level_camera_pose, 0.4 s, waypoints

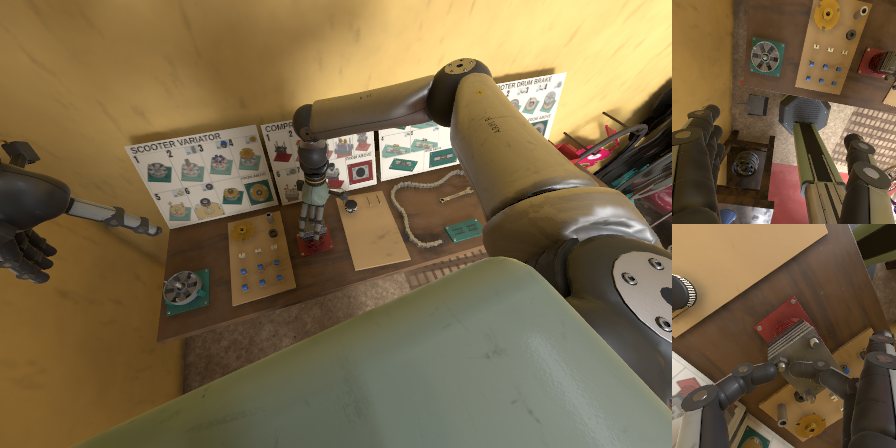R -56 603 422, 0 99 -13, -26 -12 -96, 10, tips 0 -16 129, 23 92 138, 0 12 131, -23 93 136. L -369 312 164, 0 100 0, 92 0 39, 126, tips 0 76 145, 23 -74 147, 0 -74 147, -23 -74 147. Base. Head -23 57. Camera 734, 0 84 54, 100 0 0
R486651356500599487474488404010t500500500i500500500m500500500r500500500 L408578291500600500592500539126t500500500i500500500m500500500r500500500 B500500500 E500500

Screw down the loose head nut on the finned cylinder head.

R486651356499599487512487401017t500498500i500502498m500503500r500504497
